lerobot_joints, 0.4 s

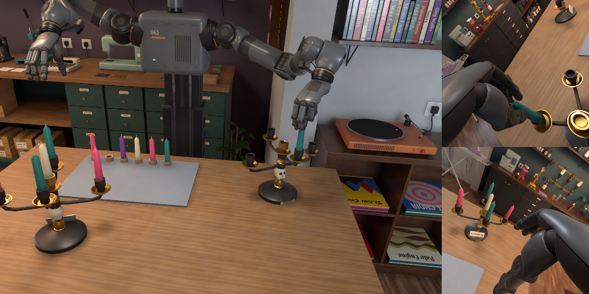R joints 47 119 -44 139 74 -41 66, 523 -298 1254, 15 13 -98, 99 -8 14, 96, tips 17 -13 122, 29 106 123, 6 107 125, -18 107 121. L joints 22 66 7 85 83 -82 -29, 581 503 1165, 1 -1 -100, -86 51 -1, 16, tips 16 -28 124, 25 -61 124, 6 -59 124, -14 -43 56. Torso joints 793. Camera 1568 350 1557, -89 -8 -44, -11 99 3
{"right_j1.pos": 47.0, "right_j2.pos": 118.6, "right_j3.pos": -44.2, "right_j4.pos": 138.7, "right_j5.pos": 74.1, "right_j6.pos": -41.2, "right_j7.pos": 65.7, "right_grip.pos": 100, "right_thumb_x.pos": 16.9, "right_thumb_y.pos": -12.7, "right_thumb_z.pos": 121.9, "right_index_x.pos": 29.1, "right_index_y.pos": 106.0, "right_index_z.pos": 123.5, "right_middle_x.pos": 5.6, "right_middle_y.pos": 107.0, "right_middle_z.pos": 124.6, "right_ring_x.pos": -18.0, "right_ring_y.pos": 106.8, "right_ring_z.pos": 121.1, "left_j1.pos": 21.9, "left_j2.pos": 65.8, "left_j3.pos": 6.5, "left_j4.pos": 85.1, "left_j5.pos": 82.7, "left_j6.pos": -82.1, "left_j7.pos": -28.9, "left_grip.pos": 16, "left_thumb_x.pos": 16.3, "left_thumb_y.pos": -27.9, "left_thumb_z.pos": 123.7, "left_index_x.pos": 24.8, "left_index_y.pos": -61.5, "left_index_z.pos": 124.5, "left_middle_x.pos": 5.6, "left_middle_y.pos": -58.9, "left_middle_z.pos": 123.9, "left_ring_x.pos": -13.6, "left_ring_y.pos": -42.8, "left_ring_z.pos": 56.4, "t1.pos": 793.4}

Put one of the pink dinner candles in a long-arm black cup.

{"right_j1.pos": 47.0, "right_j2.pos": 118.4, "right_j3.pos": -44.1, "right_j4.pos": 138.7, "right_j5.pos": 74.0, "right_j6.pos": -41.3, "right_j7.pos": 65.7, "right_grip.pos": 100, "right_thumb_x.pos": 16.8, "right_thumb_y.pos": -12.7, "right_thumb_z.pos": 121.9, "right_index_x.pos": 29.1, "right_index_y.pos": 105.9, "right_index_z.pos": 123.5, "right_middle_x.pos": 5.6, "right_middle_y.pos": 107.0, "right_middle_z.pos": 124.6, "right_ring_x.pos": -18.0, "right_ring_y.pos": 106.8, "right_ring_z.pos": 121.1, "left_j1.pos": 15.9, "left_j2.pos": 64.8, "left_j3.pos": 8.3, "left_j4.pos": 100.9, "left_j5.pos": 81.9, "left_j6.pos": -81.8, "left_j7.pos": -19.2, "left_grip.pos": 45, "left_thumb_x.pos": 16.3, "left_thumb_y.pos": -17.2, "left_thumb_z.pos": 123.7, "left_index_x.pos": 25.9, "left_index_y.pos": -75.8, "left_index_z.pos": 124.5, "left_middle_x.pos": 5.6, "left_middle_y.pos": -76.1, "left_middle_z.pos": 124.8, "left_ring_x.pos": -13.4, "left_ring_y.pos": -40.0, "left_ring_z.pos": 65.2, "t1.pos": 793.4}
